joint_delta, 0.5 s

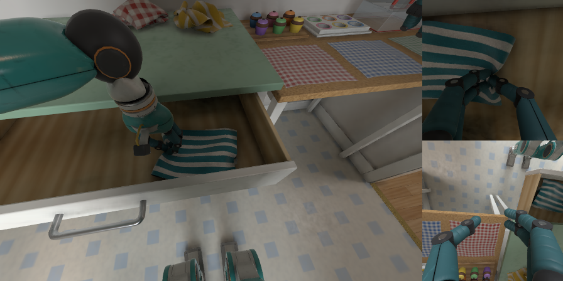R joints 59 92 -55 113 99 -79 -64, 383 -373 954, 1 9 -100, -17 98 8, 40, tips 0 -29 145, 12 28 147, -12 28 147. L joints 48 31 -63 97 50 -87 -27, 376 79 713, 1 -2 -100, 10 100 -2, 0, tips 0 2 144, 12 -11 146, -12 -11 145. Torso joints 487. Base. Head -9 57. Camera 177 -10 1030, 54 -8 -84, -15 -99 0

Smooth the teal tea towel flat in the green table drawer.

R500499500499500500500501t500500500i500500500m500500500 L522497514529520461522500t500482489i500515493m500513494
